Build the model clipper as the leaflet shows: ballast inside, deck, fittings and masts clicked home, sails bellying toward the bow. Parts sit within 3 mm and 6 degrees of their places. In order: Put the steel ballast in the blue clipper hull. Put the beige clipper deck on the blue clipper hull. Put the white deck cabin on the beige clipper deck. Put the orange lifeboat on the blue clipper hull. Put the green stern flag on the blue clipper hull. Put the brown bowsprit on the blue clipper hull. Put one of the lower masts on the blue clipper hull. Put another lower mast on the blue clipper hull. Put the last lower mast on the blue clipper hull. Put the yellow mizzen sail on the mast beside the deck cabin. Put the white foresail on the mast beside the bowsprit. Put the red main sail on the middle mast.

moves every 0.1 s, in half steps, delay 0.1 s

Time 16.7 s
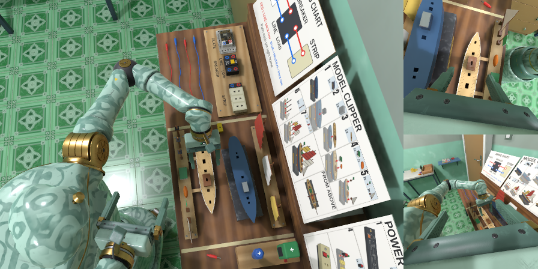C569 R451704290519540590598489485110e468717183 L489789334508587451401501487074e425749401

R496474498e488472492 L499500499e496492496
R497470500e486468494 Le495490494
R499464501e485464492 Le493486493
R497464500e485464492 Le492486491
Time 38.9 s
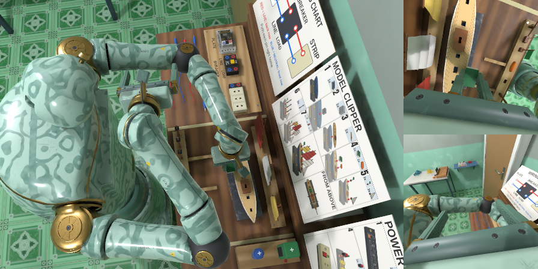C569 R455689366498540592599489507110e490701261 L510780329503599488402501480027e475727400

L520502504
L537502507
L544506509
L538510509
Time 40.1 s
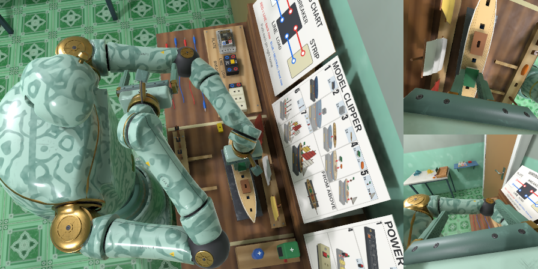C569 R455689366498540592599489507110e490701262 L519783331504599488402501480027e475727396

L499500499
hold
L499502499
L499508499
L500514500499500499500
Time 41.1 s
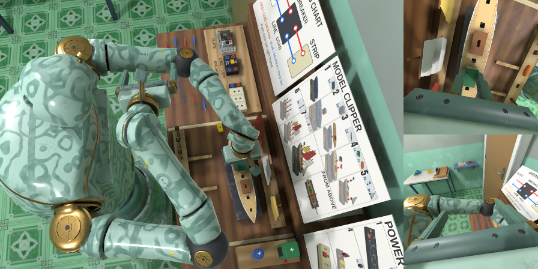C569 R455689366498540591599488507110e490701261 L519784331505599487402502481027e475728397

L500508500
L500502500
L501498499
hold
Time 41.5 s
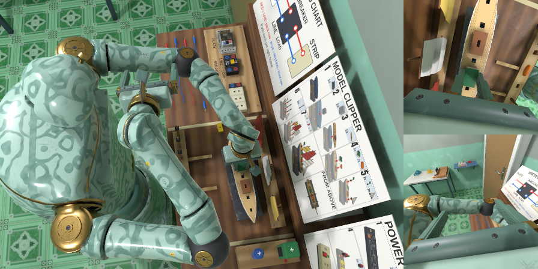C569 R455689366498540592599489507110e490701261 L519784331505599487402502481027e475728397

hold
L501498499500498500515
hold
L499500499
L497498500
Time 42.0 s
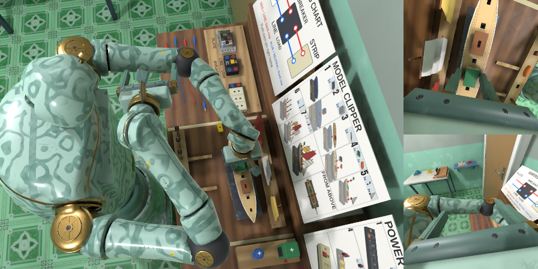C569 R455689366498540592599489507110e490701262 L520784331505599487402502480042e475728397

L494470503
L490442504497502500500
L473446495487504498500
L455470484475504496500
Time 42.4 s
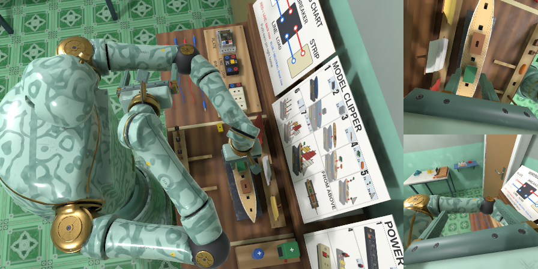C569 R456689366498540592599489507110e490701261 L518778332505599487402502480042e475725399

L436502475472504496500e480556552
L422528469475504496500
L415542464479502498500
L414546466482502498500
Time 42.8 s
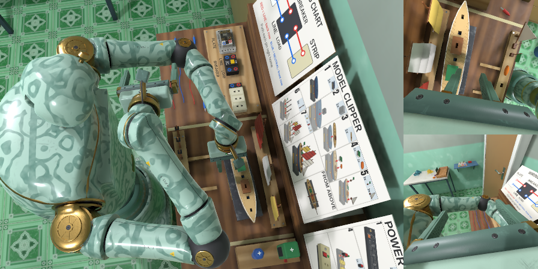C569 R455689366498540592599489507110e490701261 L506777327507595469401502483042e472734409

L415548467485502498500
L416548469486502499500
L418548467487502498500
L420548470489502500500
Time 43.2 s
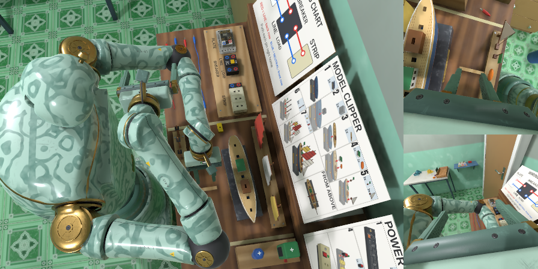C569 R455689366498540592599489507110e490701261 L488788320508590458401502484042e466747412

L434538476492502500500e470552497
L451528483493502498500e475540496
L471516489
hold
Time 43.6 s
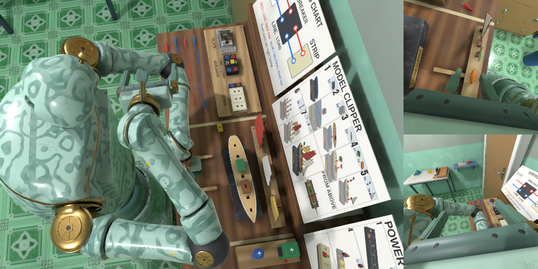C569 R455689366498540591599489507110e490701261 L474797314509587452401502486042e460758412

hold
hold
hold
L500500500
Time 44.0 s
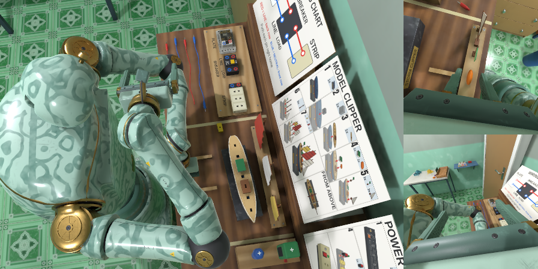C569 R455689366498540592599489507110e490701261 L472798314509587451401502486042e459758412

L500502500
hold
hold
hold
L497514500500500500486
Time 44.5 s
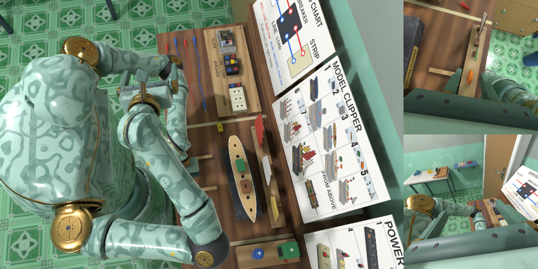C569 R455689366498540592599489507110e490701261 L472798314509587451401502486042e459759412

L497530500
L497532500
L497524500
L497514500
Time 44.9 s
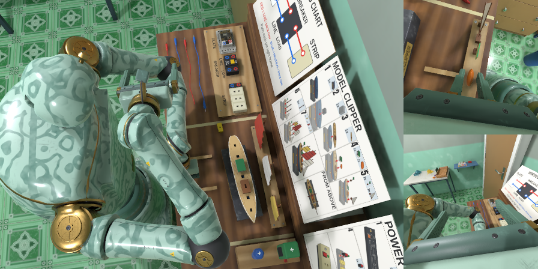C569 R455689366498540591599489507110e490701261 L472804314509587451401502486028e457761412

hold
hold
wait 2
L500500500499500501497
L500500500499500501496
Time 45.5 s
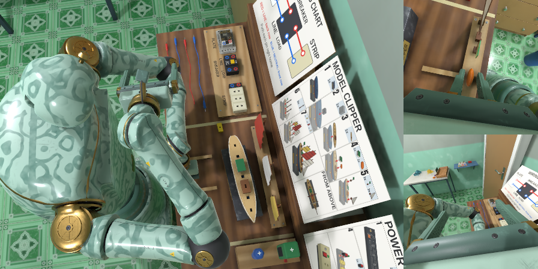C569 R455689366498540592599489507110e490701261 L472805314509587451401502486028e456762412

L500500500500500500500
L499498499500500500497
hold
L499500501500500500497
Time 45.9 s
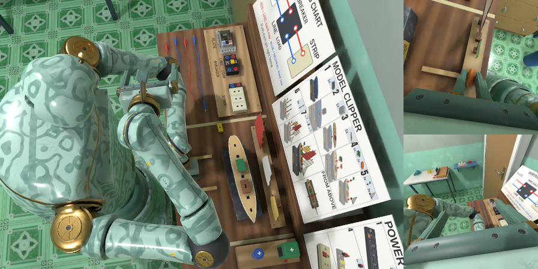C569 R455689366498540592599489507110e490701261 L472805314508587451401501486021e456762412

L499500501
L500500500500500500497
hold
L500498500500500500497
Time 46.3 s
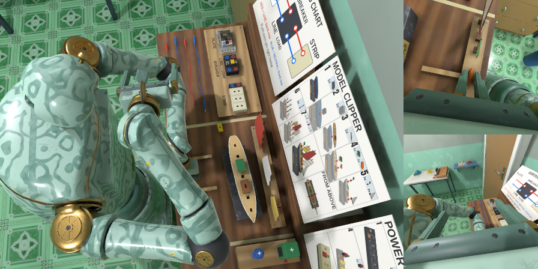C569 R455689366498540592599489507110e490701261 L472805314508587451401501486015e456762412

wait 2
L500498500501500499496
L500492500501500499508
L501484499500500500500
L516470499
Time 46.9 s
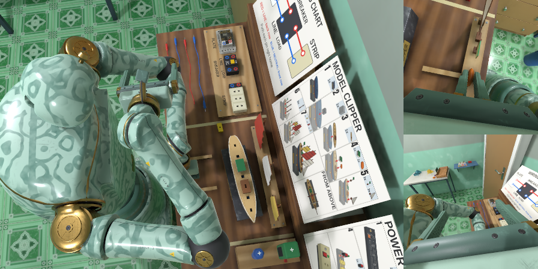C569 R455689366498540592599489507110e490701261 L472804314508587451401502486015e457761412

L531458498
L555454498500498500500
L571458497500496500500
L579458497500496500500
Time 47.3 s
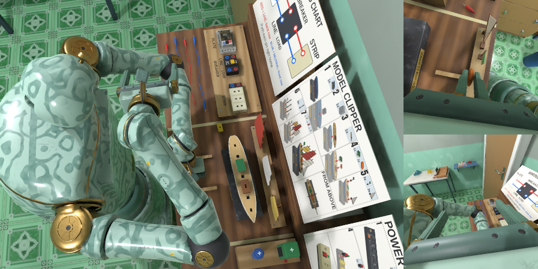C569 R455689366498540592599489507110e490701261 L479796314509587451401502485015e461756411

L581456496
L581456496500496500500
L581456496
L579458497500496497500
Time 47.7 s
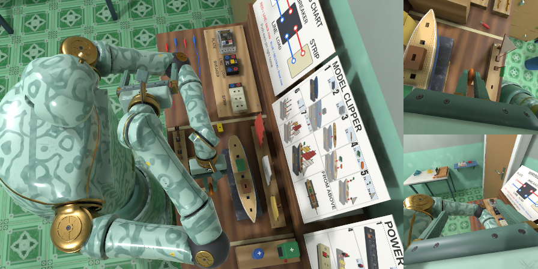C569 R455689366498540592599489507110e490701261 L496787313509587452401501483015e467748406

L577460497500496497500
L562466497
L548474499
L525486501
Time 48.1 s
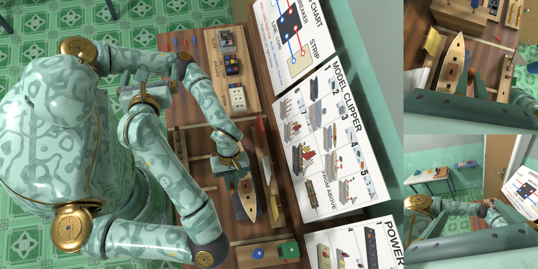C569 R455689366498540592599489507110e490701261 L512778312510587452402501481015e471740401

L507494499500498500500
hold
hold
hold
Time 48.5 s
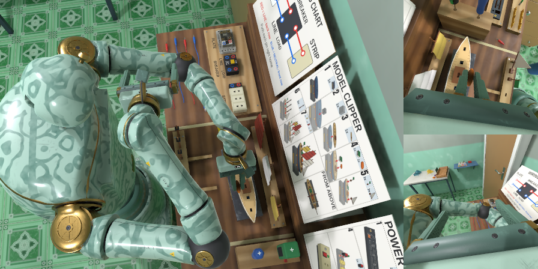C569 R455689366498540592599489507110e490701261 L516776312511587452402501480015e472738399

hold
Le497508500
hold
L497500500
hold
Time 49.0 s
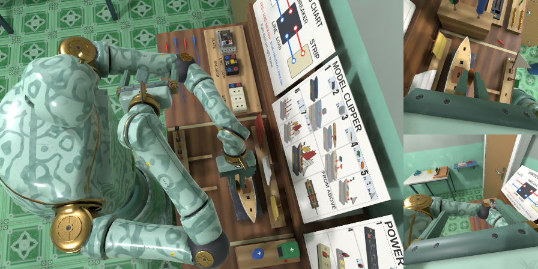C569 R455689366498540592599489507110e490701261 L516777312511587452402501480015e472739399

hold
hold
L515502505
L531506507
L532510505
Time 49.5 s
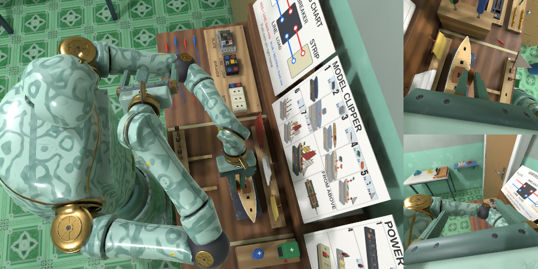C569 R455689366498540592599489507110e490701262 L517777312511587452402501480015e472739399

L527512505
L514510503
L504508502
L500506500
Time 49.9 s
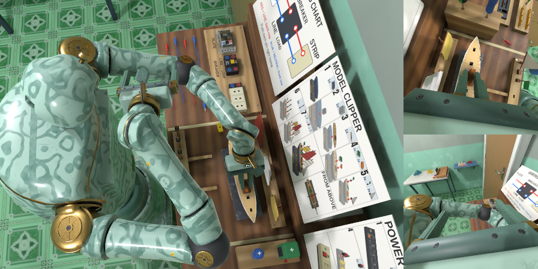C569 R455689366498540592599489507110e490701262 L522779313511587452402501480015e472739396

L500504500
L499504501
L497504500
hold
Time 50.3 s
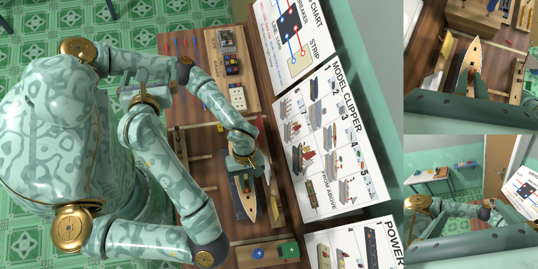C569 R455689366498540592599489507110e490701262 L523781313511587452402501480015e472740396

L500500500
L500500500
hold
L497498500500500500490
hold
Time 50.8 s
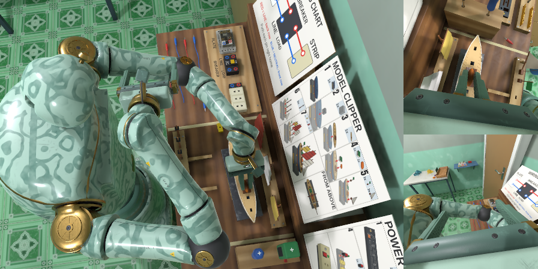C569 R455689366498540592599489507110e490701261 L523781313511587452402501480015e472740396

L500500500
L500504500
L499510499
L497516500
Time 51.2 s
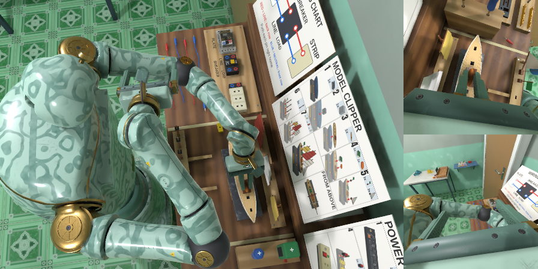C569 R455689366498540592599489507110e490701262 L523781313511587452402501480014e472740396

L499522501
hold
hold
L499514501
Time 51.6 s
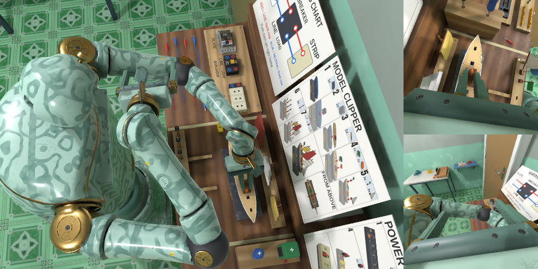C569 R455689366498540591599488507110e490701261 L523782313512586451402502480014e471740396

L499506501
L497500500
L499496499
hold
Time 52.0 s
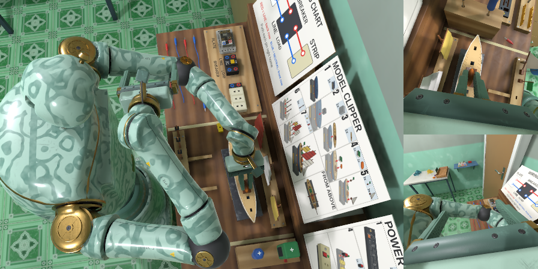C569 R456689366498540592599489507110e490701261 L523782313511587452402502480014e472740396

hold
hold
L499496501500500500515
L499498501
hold
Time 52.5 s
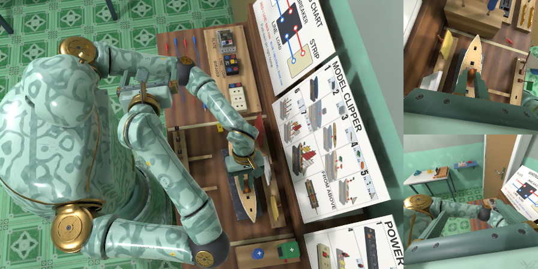C569 R455689366498540592599489507110e490701262 L523781313511587452402502480029e472740396

L497498500
L487476507
L473456512
L441470501499502499500
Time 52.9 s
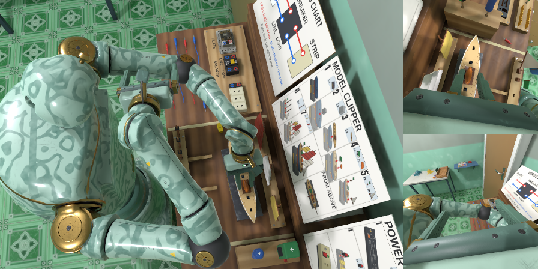C569 R456689366498540592599489507110e490701261 L521778314511587452402502480029e472739398

L414498484497504500500e488524525
L402514476499504501500e485534516
L400516475e487530509
L399516476500504500500e487528507
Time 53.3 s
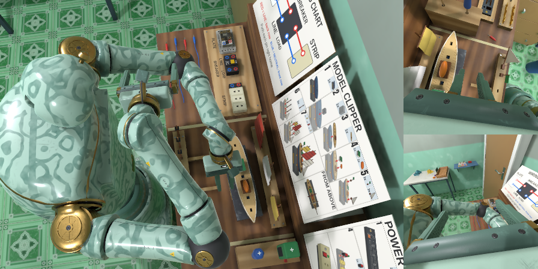C569 R455689366498540592599489507110e490701261 L503778311511586451402502482029e470742403

L399518476499504501500
L402524476
L407530477499504501500
L430534483
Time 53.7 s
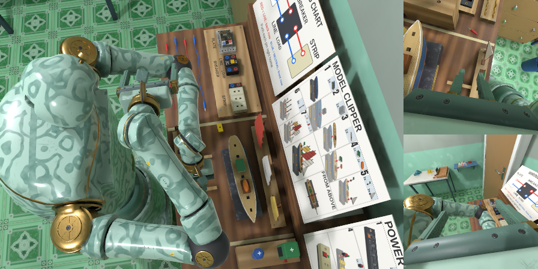C569 R455689366498540592599489507110e490701261 L482783306510586450401502484029e467748404

L454536488499504501500
L476524495
L493508498
hold
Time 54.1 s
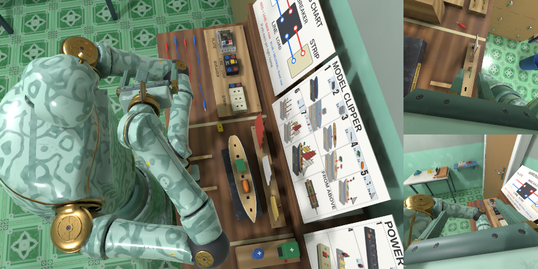C569 R455689366498540592599489507110e490701261 L473789304508586449401501486029e464753403

hold
L501524486
L502546473
L503552470
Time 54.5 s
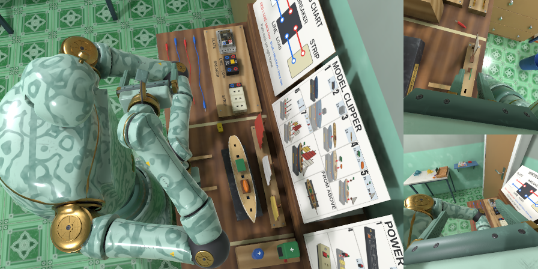C569 R455689366498540591599489507110e490701261 L474793302508586449401501486029e464754402

L501548477
L501544486
L500536492
L500522497
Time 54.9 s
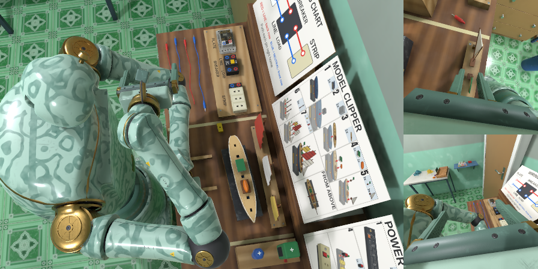C569 R455689366498540591599489507110e490701262 L474803298508586450401501486029e461760397

hold
L500500500
hold
L500498500500500500471
hold
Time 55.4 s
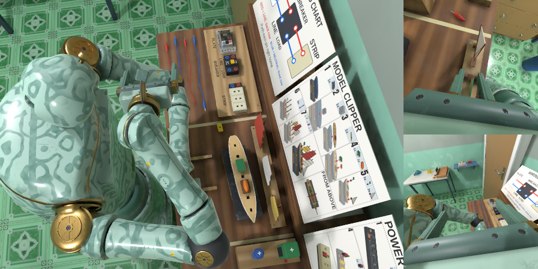C569 R455689366498540592599489507110e490701262 L474805298508586449401501486029e460761397

hold
hold
L499498499
L499490499
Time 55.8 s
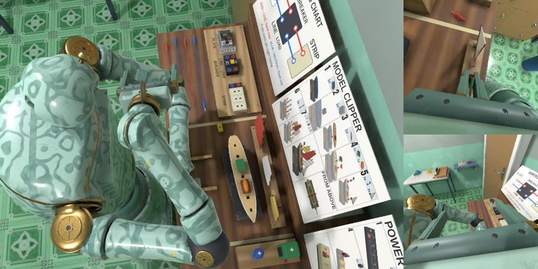C569 R455689366498540592599489507110e490701261 L474805298508586449401501486011e460761397

L500480503
L511466517
L521458535e510480529
L536456554500498500500e508478547
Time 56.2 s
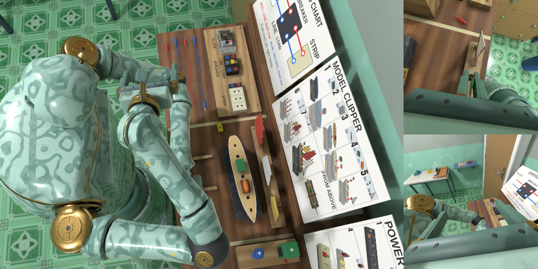C569 R455689366498540592599489507110e490701261 L476799300508586449401501486011e462759398

L545462570
L549462577500498500500
L549462577
L551462576501498499500
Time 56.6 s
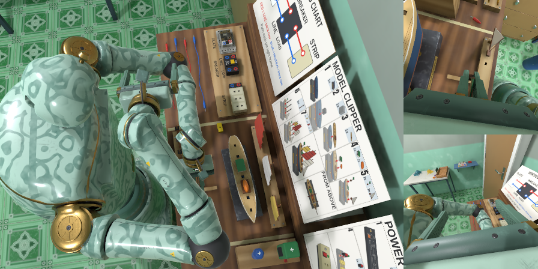C569 R455689366498540592599489507110e490701261 L486790315509586449401501484011e463753411

L551462576
L549464577501498501500
L552464580
L552468577500498500500
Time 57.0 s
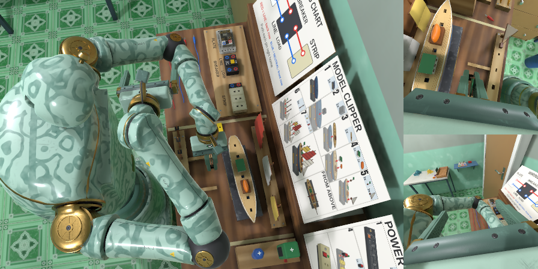C569 R455689366498540592599489507110e490701261 L497782332510586450401501483011e462746423

L550476574
L541492562500496500500
L531508545
L516510523
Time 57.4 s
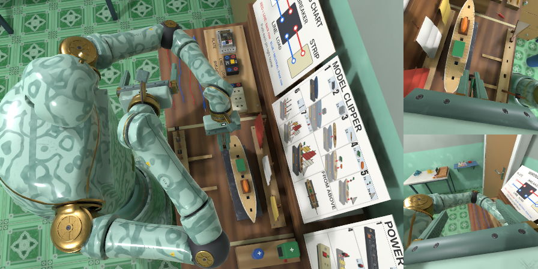C569 R455689366498540592599489507110e490701261 L507778347511586450402501481011e460741432

hold
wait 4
L499498499
hold
hold
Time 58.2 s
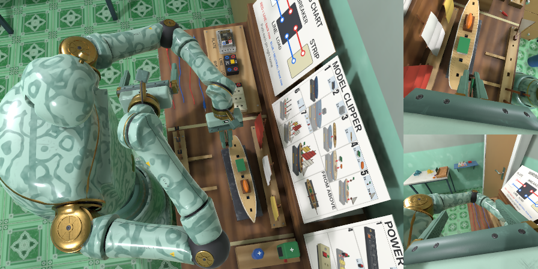C569 R455689366498540592599489507110e490701262 L508779348511586450402501481011e459741433

hold
L515502502
L532506505
L537510507
L528510507
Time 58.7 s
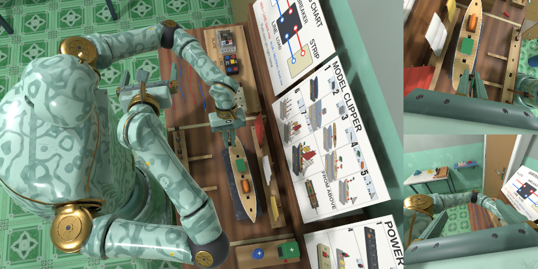C569 R455689366498540592599489507110e490701262 L511780349510586450402501481011e460740432

L515508505
L504506502
L500506500
L499506499
